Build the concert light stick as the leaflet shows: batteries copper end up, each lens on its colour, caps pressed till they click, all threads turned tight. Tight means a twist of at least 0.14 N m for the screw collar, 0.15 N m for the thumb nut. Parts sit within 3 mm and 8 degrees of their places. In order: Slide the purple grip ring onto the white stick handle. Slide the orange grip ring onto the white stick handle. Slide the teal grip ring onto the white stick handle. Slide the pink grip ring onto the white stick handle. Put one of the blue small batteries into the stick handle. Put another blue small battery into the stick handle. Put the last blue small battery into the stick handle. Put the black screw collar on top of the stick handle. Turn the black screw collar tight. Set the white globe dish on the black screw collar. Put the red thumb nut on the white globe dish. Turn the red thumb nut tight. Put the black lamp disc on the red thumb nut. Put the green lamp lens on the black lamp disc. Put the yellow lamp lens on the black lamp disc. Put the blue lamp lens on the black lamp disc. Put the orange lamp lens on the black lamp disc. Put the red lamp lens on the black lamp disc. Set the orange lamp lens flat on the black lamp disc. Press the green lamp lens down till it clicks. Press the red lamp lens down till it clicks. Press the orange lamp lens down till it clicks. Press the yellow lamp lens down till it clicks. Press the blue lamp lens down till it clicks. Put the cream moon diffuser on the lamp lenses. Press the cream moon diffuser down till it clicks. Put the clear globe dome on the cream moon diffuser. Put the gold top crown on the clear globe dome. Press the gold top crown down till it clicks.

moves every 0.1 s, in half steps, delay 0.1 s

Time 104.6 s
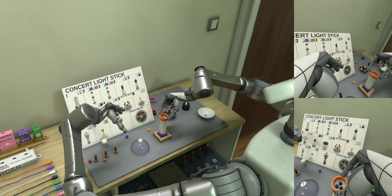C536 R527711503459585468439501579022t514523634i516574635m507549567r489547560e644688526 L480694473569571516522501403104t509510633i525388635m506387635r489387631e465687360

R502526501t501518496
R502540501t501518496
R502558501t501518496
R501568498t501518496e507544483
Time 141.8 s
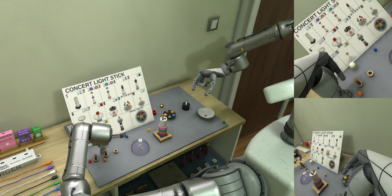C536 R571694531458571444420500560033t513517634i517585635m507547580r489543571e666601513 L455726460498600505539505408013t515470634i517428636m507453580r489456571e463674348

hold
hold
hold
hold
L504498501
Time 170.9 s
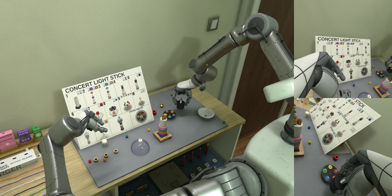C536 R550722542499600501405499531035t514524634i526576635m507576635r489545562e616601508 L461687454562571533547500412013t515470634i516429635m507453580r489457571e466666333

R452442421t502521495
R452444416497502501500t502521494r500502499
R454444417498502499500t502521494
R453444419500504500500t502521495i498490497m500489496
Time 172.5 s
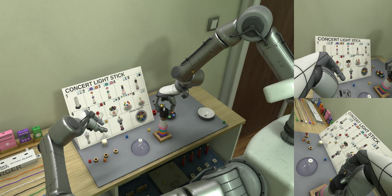C536 R526703501500600500407500537035t514524634i526576635m506576635r489547560e592582467 L461687454562571533547500412013t515470634i516429635m507453580r489457571e466666333

R504512500t501521495
R504516500t501521495
R503518499t501521495
R503516499t501521495
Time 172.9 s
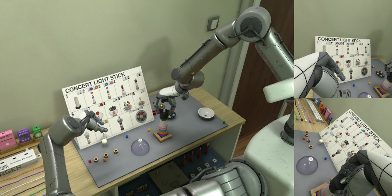C536 R526706502500600500407500538035t514524634i526576635m506576635r489547560e591584469 L461687454562571533547500412013t515470634i516429635m507453580r489457571e466666333

R503514499t501521495
Rt501521495
Rt501521495
R504500500t501521495m500490497
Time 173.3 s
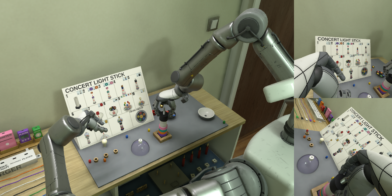C536 R526709502500600500407500537035t514524634i526575635m506576635r489547560e591586472 L461687454562571533547500412013t515470634i516429635m507453580r489457571e466666333

Rt501521495
Rt501521495
Rt500515497i499493499m500493498
Rt500504499i500498499m500498499
R503500499500498500500t500499500i500501500m500501500
R503500499500496500500
R502500501500496500500i500501500
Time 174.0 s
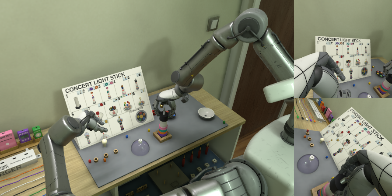C536 R526709502500600500407500537038t514523634i526577635m507577635r489547560e591586472 L461687454562571533547500412013t515470634i516429635m507453580r489457571e466666333

R502498501500496500500t500499500i500501500m500501500
R504498500500490500500t500497500i500503500m500503500
R504498500500466500500t499494500i500506500m500507500r500498503
R504498501499450502500t499496500i500505500m500505500r500499505
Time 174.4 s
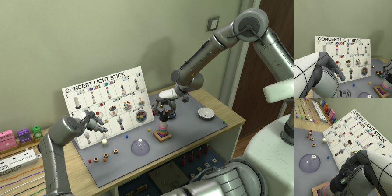C536 R526709501501600500404500529043t514520634i526579635m507580635r489547560e592586474 L461687454562571533547500412013t515470634i516429635m507453580r489457571e466666333

R503498503499464502500t500498500r500499506
Rr500499506
Rr500499505
Rr500498504
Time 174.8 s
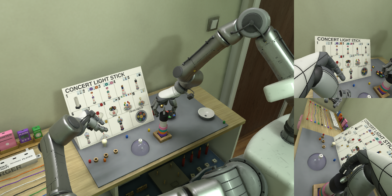C536 R526709502500600500400500509050t513517634i526583635m507584635r489545568e598588484 L461687454562571533547500412013t515470634i516429635m507453580r489457571e466666333

hold
hold
R504500501
R504500500
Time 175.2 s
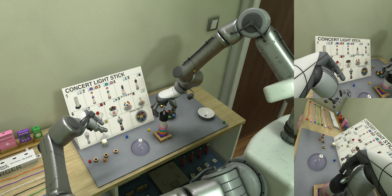C536 R526709502500600500400500509050t513517634i526583635m507584635r489543571e598588484 L461687454562571533547500412013t515470634i516429635m507453580r489457571e466666333

hold
hold
R503498499500498500500
hold
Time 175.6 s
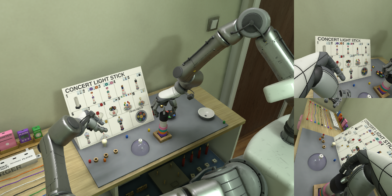C536 R526709502500600500400500509050t513517634i526583635m507584635r489543571e598588484 L461687454562571533547500412013t515470634i516429635m507453580r489457571e466666333

R502498501500498500500
R502498501500496500500
hold
R504498500500498500500
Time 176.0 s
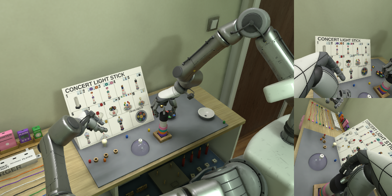C536 R526709502500600500400500506050t513517634i526583635m507584635r489543571e598589485 L461687454562571533547500412013t515470634i516429635m507453580r489457571e466666333

R504498500500496500500e492506499
R503498499e492506499
Re494504500
hold
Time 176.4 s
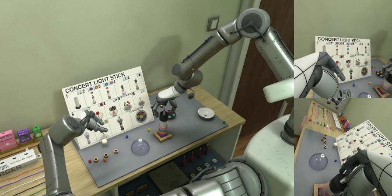C536 R526709502500600500400500504050t513517634i526583635m507584635r489543571e598589485 L461687454562571533547500412013t515470634i516429635m507453580r489457571e466666333

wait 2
R503498499t501504500i500497500m500496500
Rt501505500i500495500m500495500
Rt501505500i500495500m500495500
R503498499499500502500t501504500i500495500m500495500
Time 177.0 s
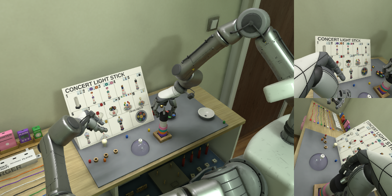C536 R526709502500600500400500504042t514521634i526580635m507580635r489543571e598589485 L461687454562571533547500412013t515470634i516429635m507453580r489457571e466666333

Rt501504500i500495500m500495500
R503498499500506500500t500499500i500495500m500495500
R503498499500530500500t500503500i499499500m500499500
R503498499500550500500t501511498i499497499m500497498r500501498
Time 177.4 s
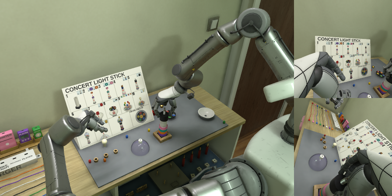C536 R526709502500600500400500509038t514521634i526575636m507575636r489543571e598589485 L461687454562571533547500412013t515470634i516429635m507453580r489457571e466666333

R503498499502538501500t502518496i499495498m500495497r500500497
R503498499502516501500t501517496i499492498m500493497r500500497
Rt501517496i499490498m500491497r500500497
Rt501516497r500500497
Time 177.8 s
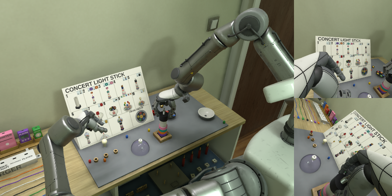C536 R526709502500600500405500531035t514525634i526577635m507576635r489543568e593587476 L461687453562571533547500412013t515470634i516429635m507453580r489457571e466666333

Rt501516497r500500497
Rt501516496m500491498r500501497
R501496496t501517496r500501497
R501496496t501517496r500501497
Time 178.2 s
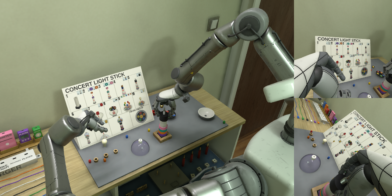C536 R526709502500600500405500531035t514524634i526576635m507575635r489544564e593586476 L461687454562571533547500412013t515470634i516429635m507453580r489457571e466666333

Rt501517496
Rt501517496r500501498
Rt501517496
Rt501517496r500502499
Rt500510498i499495499m500495498r500501500
R503498499500498500500t500501500i500499500m500499500r500499501
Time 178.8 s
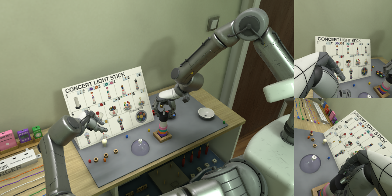C536 R525709501500600500405500531035t514524634i526576635m507575635r489546560e593586476 L461687454562571533547500412013t515470634i516429635m507453580r489457571e466666333

R503498499500496500500t500499500i500501500m500501500
R503498499500496500500
R503498499500496500500t500500499i500501500m500501500
Ri500501500m500501500
